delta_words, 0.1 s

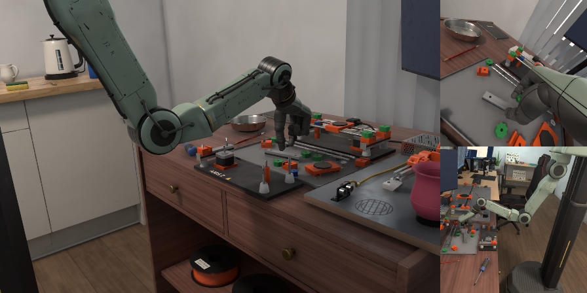R 177 355 1144, -9 99 9, 69 0 73, 15, tips 19 33 148, 20 80 150, 8 53 90, -13 48 80. Base. Camera 412, -2 30 96, 100 6 0

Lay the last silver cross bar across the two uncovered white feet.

R down 5 tipaway 0 open 1t499499501i500500500m500500501r500500500 B500500500
